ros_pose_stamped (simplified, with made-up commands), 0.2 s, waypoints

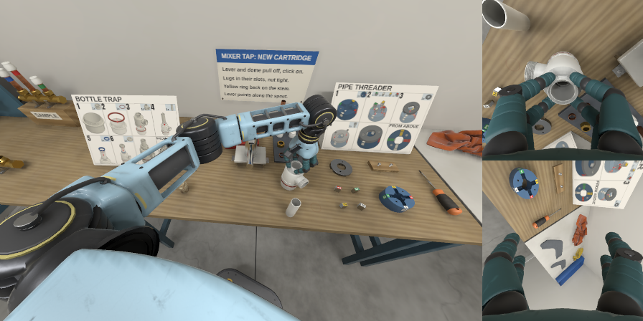R 536 -398 1191, 67 -23 -71, 74 17 65, 112, tips 19 -66 131, 19 66 131, -19 66 131, -19 -66 131. L 533 3 976, 0 -1 -100, 46 89 -1, 17, tips 20 17 129, 19 -17 130, -19 -16 130, -19 17 130. Base. Head 25 50. Camera 124 31 1434, 58 27 -77, 42 -91 0
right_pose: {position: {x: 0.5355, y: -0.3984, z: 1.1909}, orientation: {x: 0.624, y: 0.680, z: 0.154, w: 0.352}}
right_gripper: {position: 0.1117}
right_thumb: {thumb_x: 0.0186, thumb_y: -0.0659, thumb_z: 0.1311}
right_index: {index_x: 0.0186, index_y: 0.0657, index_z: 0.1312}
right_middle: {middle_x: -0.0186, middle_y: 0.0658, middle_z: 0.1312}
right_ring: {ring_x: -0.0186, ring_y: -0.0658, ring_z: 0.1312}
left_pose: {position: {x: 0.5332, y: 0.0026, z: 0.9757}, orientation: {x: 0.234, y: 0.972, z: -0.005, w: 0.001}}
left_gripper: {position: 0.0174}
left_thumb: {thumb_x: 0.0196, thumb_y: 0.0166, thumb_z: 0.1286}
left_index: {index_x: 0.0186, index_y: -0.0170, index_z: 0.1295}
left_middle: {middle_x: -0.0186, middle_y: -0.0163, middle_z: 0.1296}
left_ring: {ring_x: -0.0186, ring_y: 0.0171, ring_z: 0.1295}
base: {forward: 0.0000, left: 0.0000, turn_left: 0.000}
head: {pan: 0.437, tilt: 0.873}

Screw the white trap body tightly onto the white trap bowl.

right_pose: {position: {x: 0.5353, y: -0.3984, z: 1.1910}, orientation: {x: 0.625, y: 0.679, z: 0.154, w: 0.352}}
right_thumb: {thumb_x: 0.0186, thumb_y: -0.0658, thumb_z: 0.1312}
right_middle: {middle_x: -0.0186, middle_y: 0.0657, middle_z: 0.1312}
right_ring: {ring_x: -0.0186, ring_y: -0.0657, ring_z: 0.1312}
left_pose: {position: {x: 0.5314, y: 0.0017, z: 0.9657}, orientation: {x: 0.525, y: 0.851, z: -0.006, w: 0.002}}
left_gripper: {position: 0.0024}
left_thumb: {thumb_x: 0.0184, thumb_y: -0.0105, thumb_z: 0.1129}
left_index: {index_x: 0.0186, index_y: 0.0244, index_z: 0.1001}
left_middle: {middle_x: -0.0186, middle_y: 0.0244, middle_z: 0.1006}
left_ring: {ring_x: -0.0186, ring_y: -0.0251, ring_z: 0.0987}
base: {forward: -0.0001, left: -0.0005, turn_left: 0.000}
head: {pan: 0.436, tilt: 0.873}
